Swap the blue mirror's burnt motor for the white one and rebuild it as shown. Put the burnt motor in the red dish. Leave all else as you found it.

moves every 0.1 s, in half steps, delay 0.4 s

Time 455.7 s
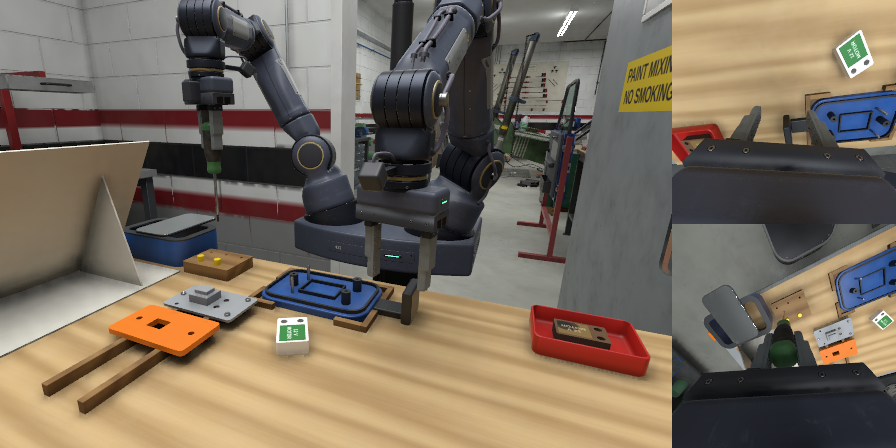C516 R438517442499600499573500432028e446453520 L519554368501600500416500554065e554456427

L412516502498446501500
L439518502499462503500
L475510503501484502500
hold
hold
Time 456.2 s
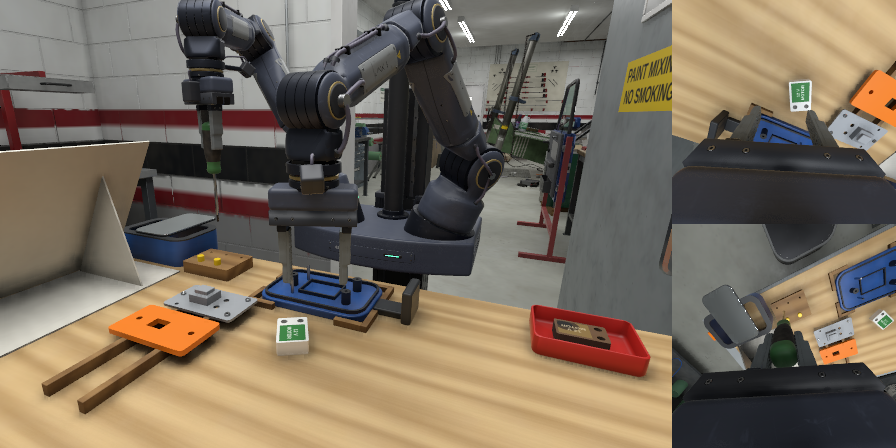C516 R438517442499600499573500432028e446453520 L491555369500600500400500499065e534466429

hold
hold
hold
hold
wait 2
L504498500
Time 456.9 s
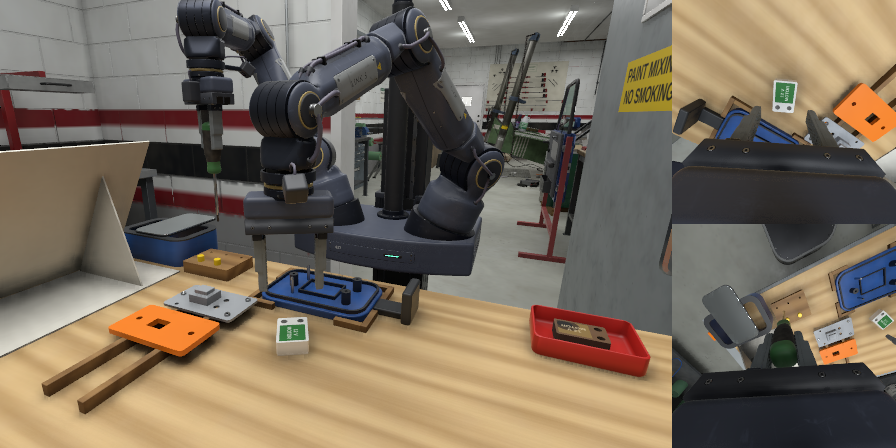C516 R438517442499600499573500432028e446453520 L485558369500600500401500488065e528470428

Le495502504
L504498500
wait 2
L503524501
L502552499
L502564499
L500560500498498501500
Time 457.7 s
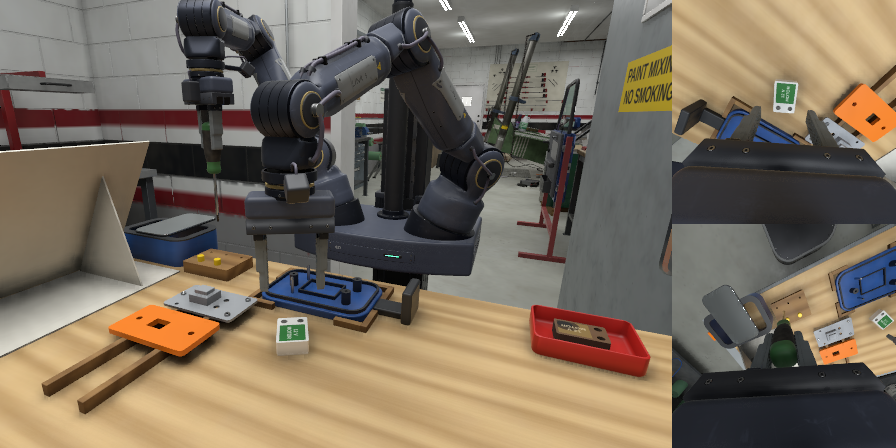C516 R438517442499600499573500432028e446453520 L486557369500600500401500488065e528470429

L501556502
L503548501
L503526501500500500500
L503508501
hold
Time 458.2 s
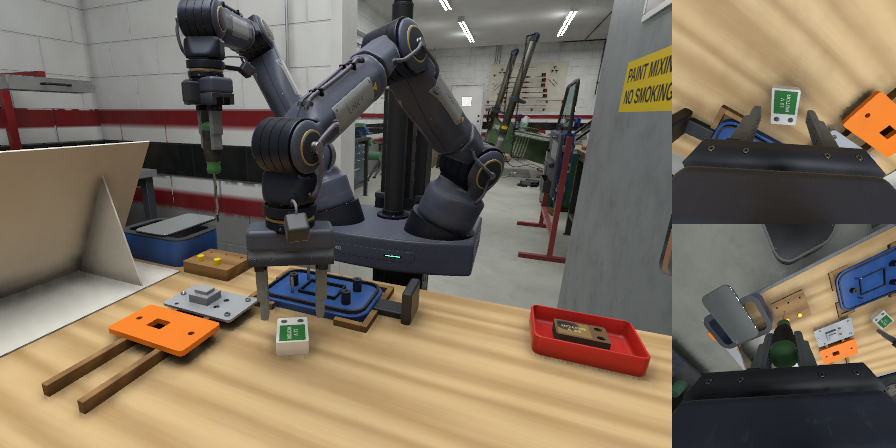C516 R438517442499600499573500432028e446453520 L486570368500600500401500487065e525475426

L503498501500500500460
L503498501500500500460
L503498501500500500460
hold
hold
L503498501500500500460
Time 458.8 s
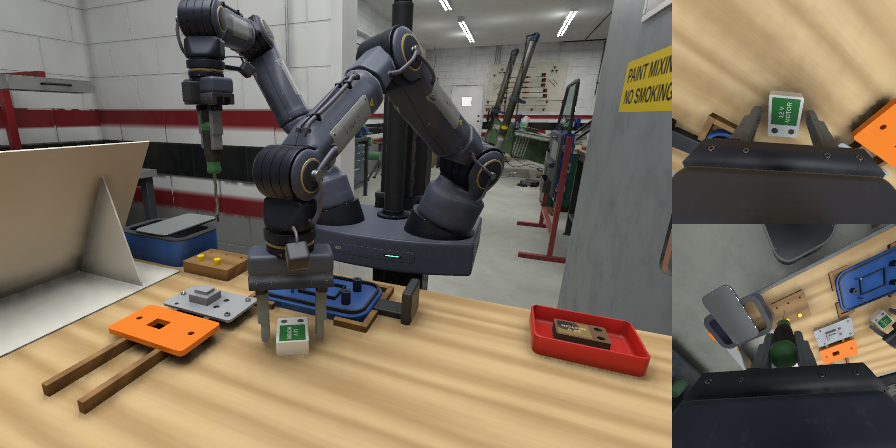C516 R438517442499600499573500432028e446453520 L485576368500600500401500487065e523478425

L503500501500500500490
L503498501500500500490
L503498501500500500490
hold
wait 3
L503452501
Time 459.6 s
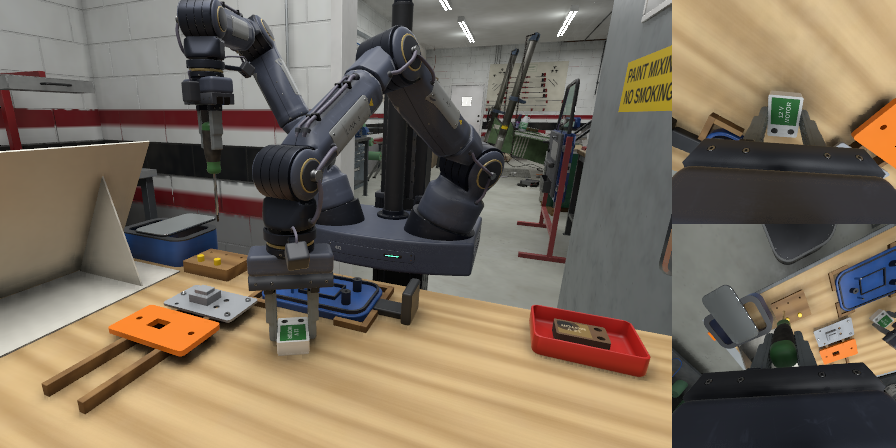C516 R438517442499600499573500432028e446453520 L486576368500600500401500487043e523478425

L503408501500502500500
L504404509498514501500
L507428519500528500500
L510460531500548500500
L512484541500568500500
L515496546500578500500e525472515
L515498546502578499500
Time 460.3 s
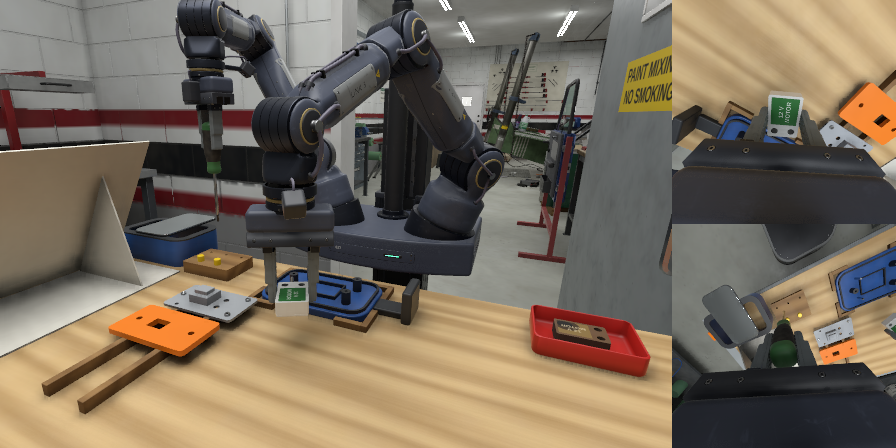C516 R438517442499600499573500432028e446453520 L486560370500600499400500494043e527471428

L515498546500578500500
L514498544500576500500
L514498544500576500500
L515498546500576500500
L515498546500578500500
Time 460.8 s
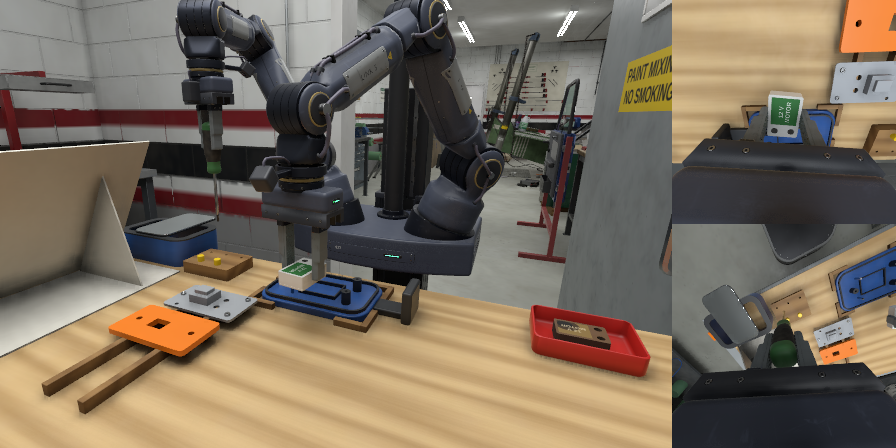C516 R438517442499600499573500432028e446453520 L489557381500600500418500557043e535463432

L515498546500578500500
L515498546500578500500
L515500546500576500500
L512506541500568500500
L511516532500558500500
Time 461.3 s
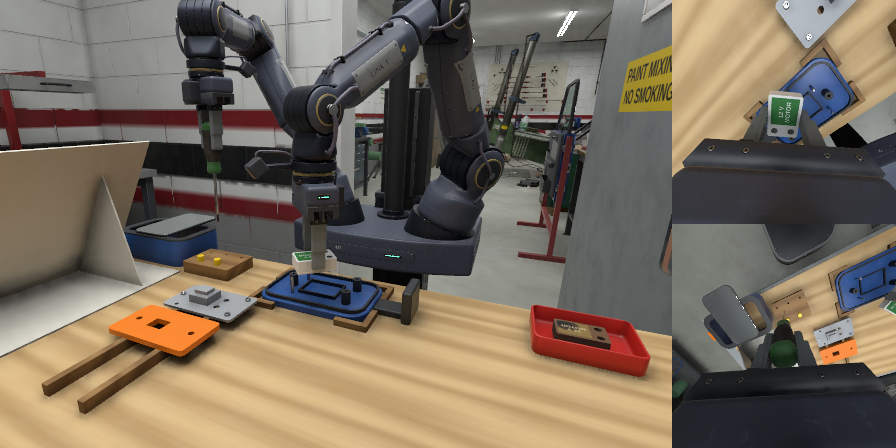C516 R438517442499600499573500432028e445453520 L492557392500600500476500597043e544457434

L508536521502536499500e490508494
L502550510
L502534504
L503510501
L503498501498500501500
